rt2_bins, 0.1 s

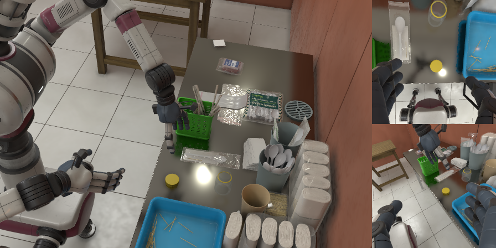R 467 -207 309, 39 81 -43, 88 -47 -9, 105, tips 0 -63 145, 23 60 147, 0 60 147, -23 60 147. L 632 46 205, 28 -12 -95, -4 -99 11, 104, tips 0 63 145, 23 -59 147, 0 -59 147, -23 -59 147. Camera 802 -920 1272, -10 69 -72, 98 19 5

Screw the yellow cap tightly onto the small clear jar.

0 141 127 115 133 125 117 71 128 129 128 128 128 128 128 128 128 128 128 128 122 124 113 128 128 128 74 128 127 128 128 130 128 128 130 128 128 130 128
